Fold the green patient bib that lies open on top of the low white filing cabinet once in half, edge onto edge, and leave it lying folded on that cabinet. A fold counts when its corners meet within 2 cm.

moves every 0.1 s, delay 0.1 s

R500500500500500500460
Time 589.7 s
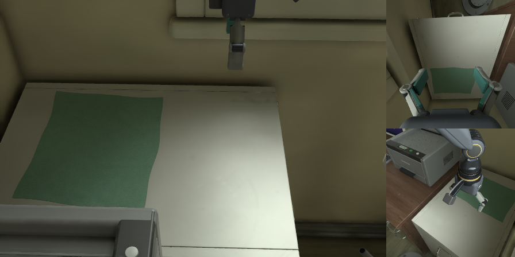C546 R518623418500600500498500400096e553516374

R494505498500503500460
R485513494500507500460
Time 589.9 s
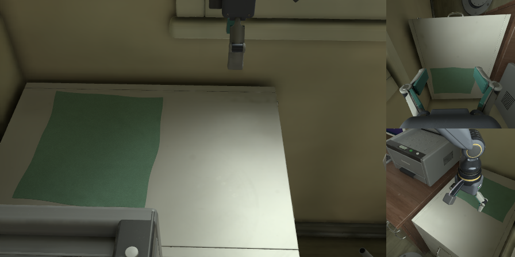C546 R517623418500600500496500400096e552517374

R476522490500511500500
R468529487500514500500
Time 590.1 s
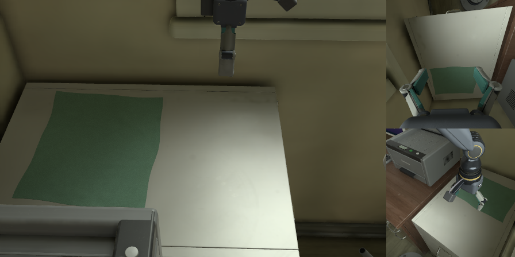C546 R512628415500600500488500401095e548520375

R463532485500517500460
R461534485500518500460
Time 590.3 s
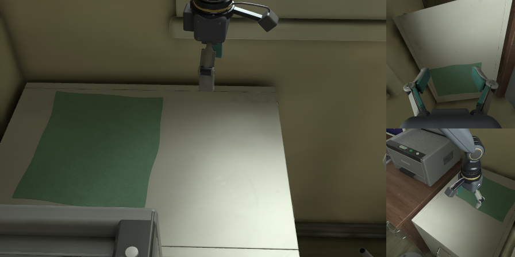C546 R504635412501600499475500403082e540525375

R460535484501518501460
R460535484501518501460
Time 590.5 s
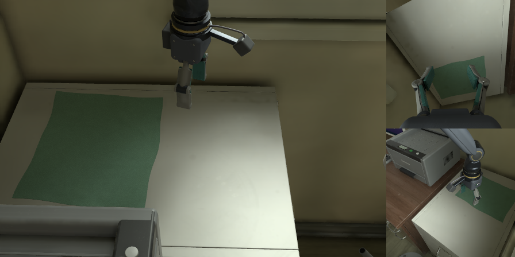C546 R495643409501600500462500407064e532532374

R460535484500518501500
R460535484500518501500
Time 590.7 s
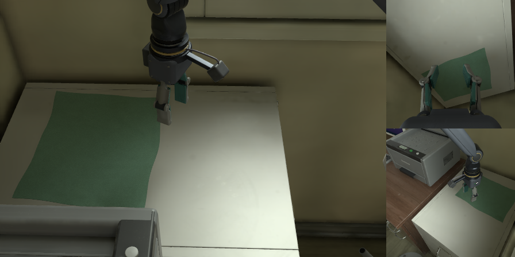C546 R486651405500600500450500414046e525540372

R461534485500518501500
R463532486500517500500
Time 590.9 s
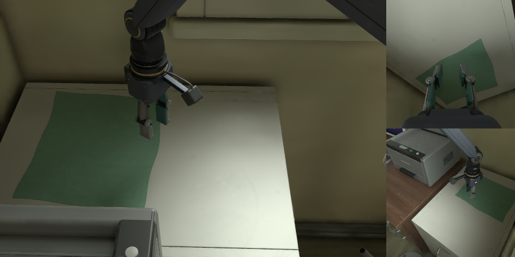C546 R477659402500600500438500422033e518549369

R469527488500514500500
R477520490500511501500
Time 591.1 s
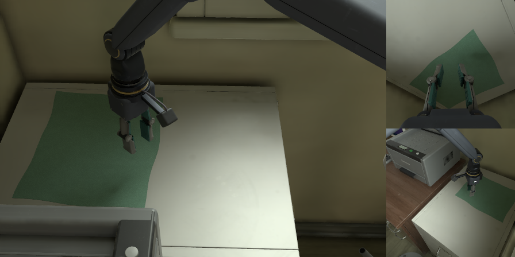C546 R470665399501600500430500429033e514557367

R486512494500507501500
hold
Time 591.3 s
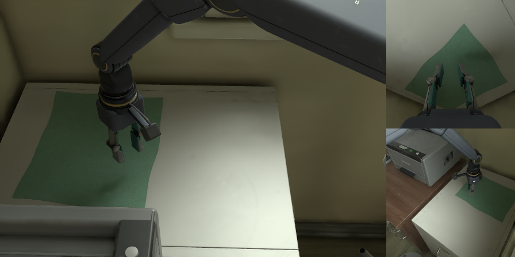C546 R467668397501600499425500433033e512561366

hold
R500499501
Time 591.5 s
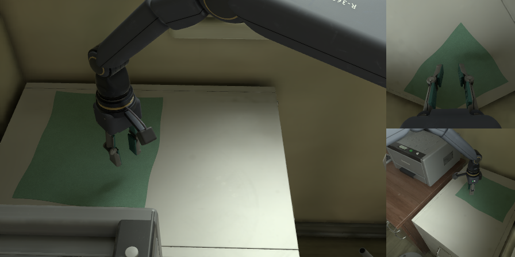C546 R467668397500600499425500434033e512562366

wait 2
R500500501
hold
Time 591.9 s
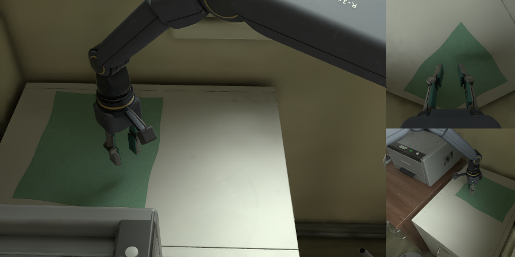C546 R467668397500600499425500433033e512562366

R500500501
hold
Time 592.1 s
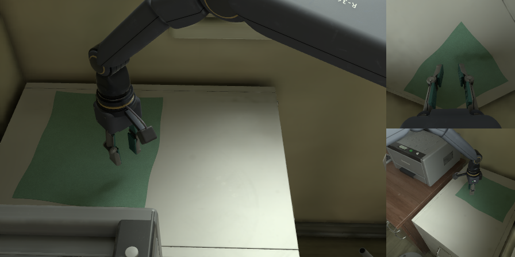C546 R466668398500600499425500433033e512562366

hold
R500506499
R501513499
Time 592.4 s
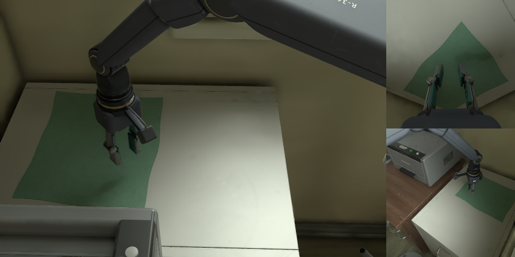C546 R467669397500600500425500433033e512562366

R501518499
R501521499
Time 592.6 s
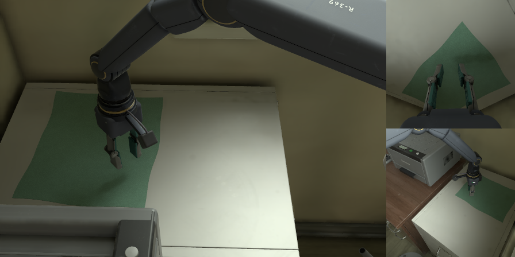C546 R467673397500600499425500433033e512565367

R500520499
R500516500
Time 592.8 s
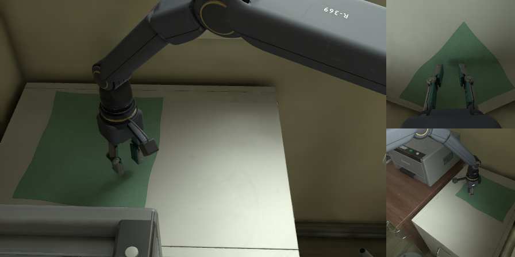C546 R467678397500600499425500433033e511569367

R500512500
R500508500
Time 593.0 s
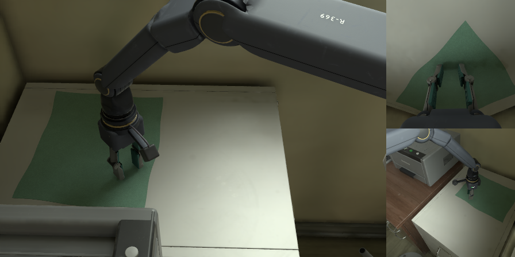C546 R467681397500600499425500433033e511572367

R500504499
hold
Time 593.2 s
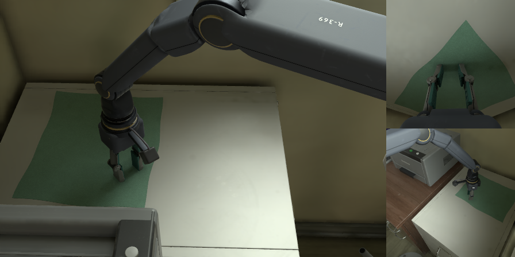C546 R467681397500600500425500433033e511572367

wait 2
R506502494
R512502488500500500500
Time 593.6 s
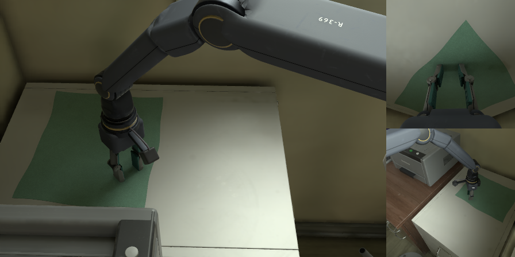C546 R467681397500600500425500433033e511571367

R518502481
R522501477
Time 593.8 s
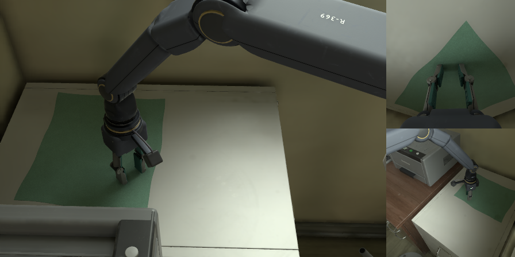C546 R470681394500600500425500433033e511567365

R520501479
R515500485
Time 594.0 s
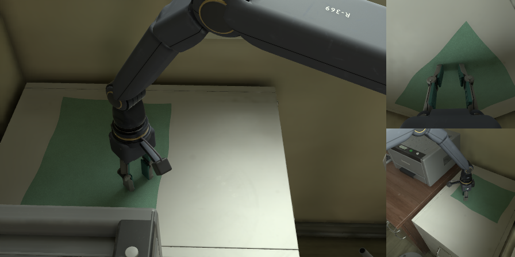C546 R475681389500600500425500433033e511563364

R509490493
R504478503
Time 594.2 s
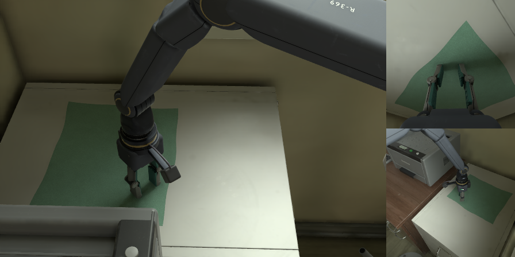C546 R478681386500600500425500433033e511560363

R504474520
R508477534
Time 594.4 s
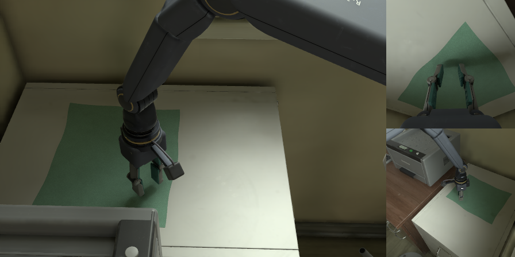C546 R478675388500600500425500433033e513556365

R509483542
R510489546
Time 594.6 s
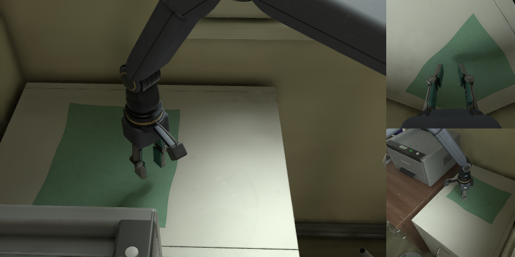C546 R480670397500600500425500433033e516554370

R510493547
R510496547
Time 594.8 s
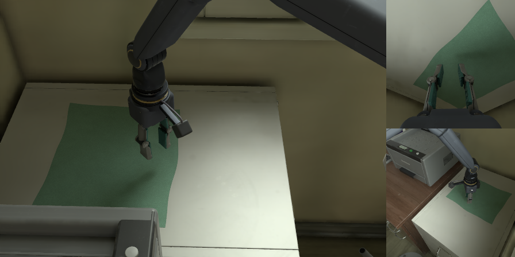C546 R482668407500600500425500433033e519555376

R511499547
R511500547
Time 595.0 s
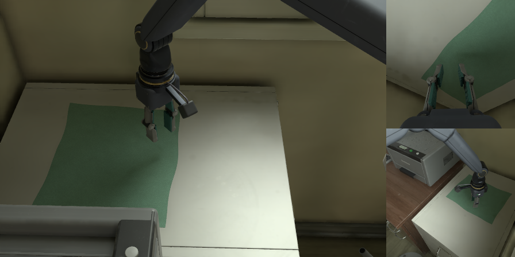C546 R485668418500600499425500433033e522559381

R510500547
R510500545
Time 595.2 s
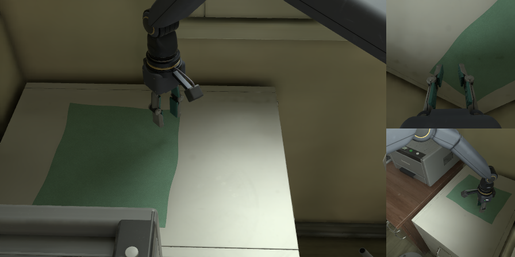C546 R487667428500600499425500433033e525563387

R508501537
R506501527
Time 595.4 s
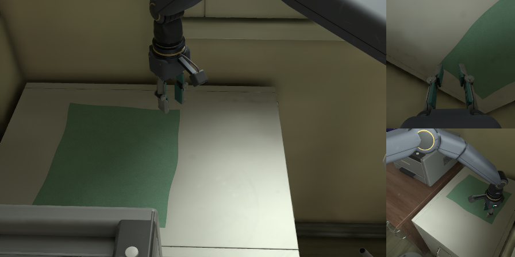C546 R489668438500600499425500433033e527569391

R503500515
hold
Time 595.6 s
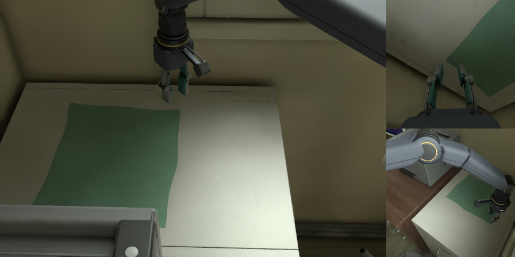C546 R490668443500600499425500433033e529571393

R500500500
hold
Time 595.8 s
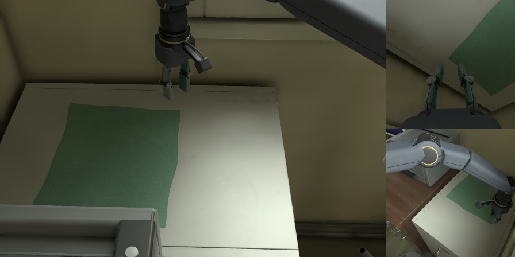C546 R490668443500600499425500433033e529571393

hold
hold
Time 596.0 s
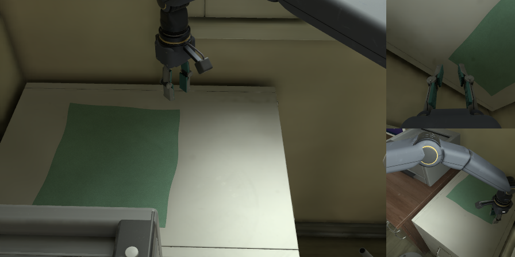C546 R490668443500600500425500433033e529571393

R499500499
hold
hold
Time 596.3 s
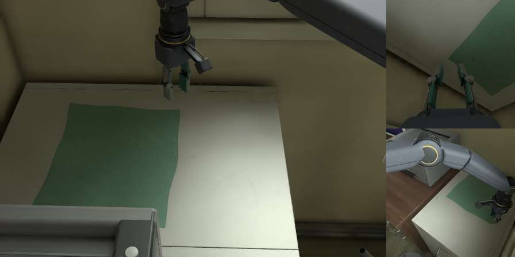C546 R490668443500600500425500433033e528571393

hold
R499507500
R499515500
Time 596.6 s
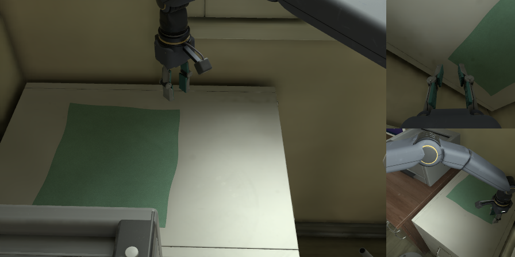C546 R490668443500600500425500433033e528572393

R499520500
R499521500
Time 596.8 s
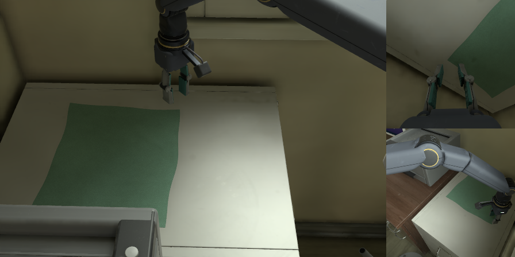C546 R490672443500600500425500433033e528576393

R500520500
R500517500
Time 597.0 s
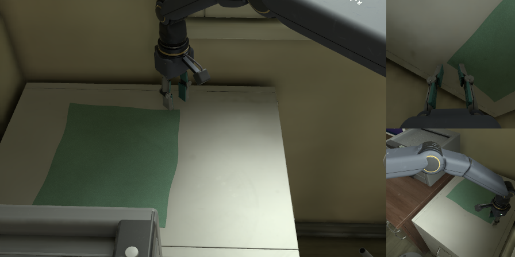C546 R490677443500600500425500433033e528581393

R500513500
R500509500
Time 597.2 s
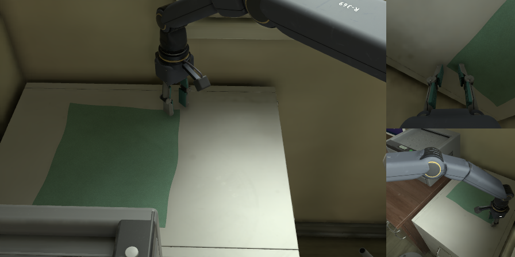C546 R490680443500600500425500433033e529584393

hold
hold
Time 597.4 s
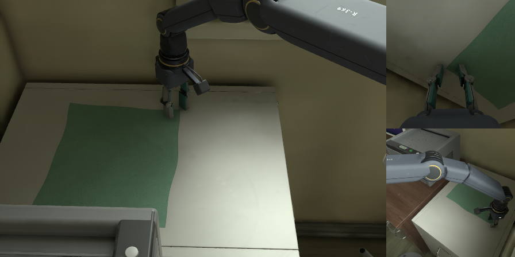C546 R489681443500600500425500433033e529584393

R500503499500500500494
R500503499500499500488
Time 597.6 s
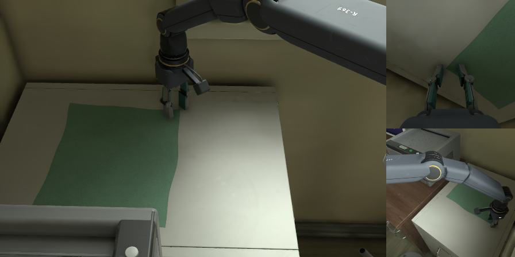C546 R489681443500600500425500433033e529584393

R500503499
R499503499500500499482
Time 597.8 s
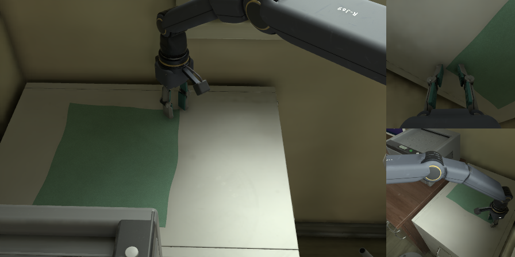C546 R489681443499600500426499433033e529584394

R499503498
R500503498501500500478
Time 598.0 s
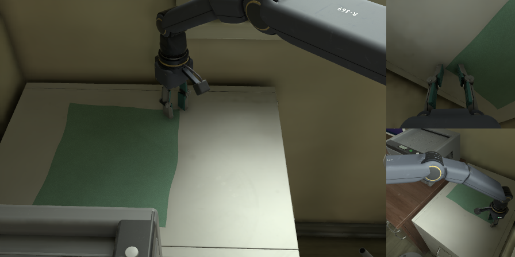C546 R489681442500600499426499433028e529585393

hold
R501503498500500499492
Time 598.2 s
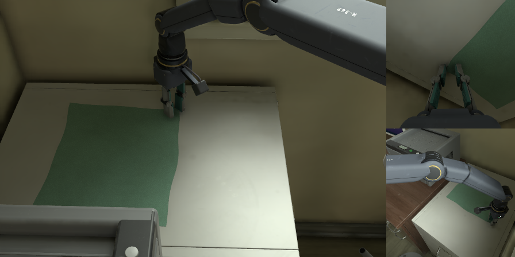C546 R489681442499600500426499433012e528584393

R500503498
R500503498500500499495
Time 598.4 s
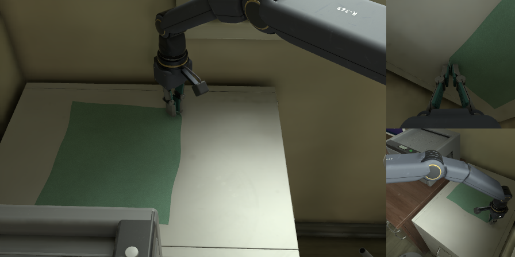C546 R488681442500600500426500433007e528584393

hold
hold
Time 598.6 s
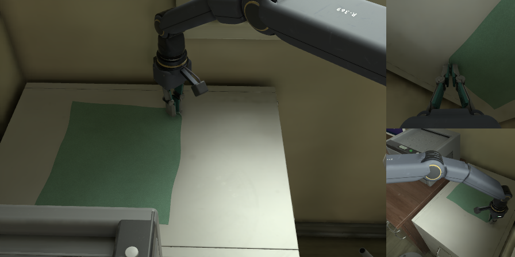C546 R488681442500600500426500433002e528584393

hold
hold
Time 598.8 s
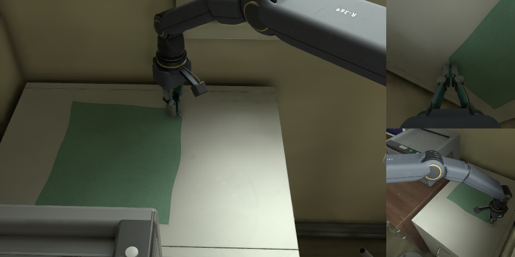C546 R488681442500600500426500433002e528584393

R501501499
R501499499
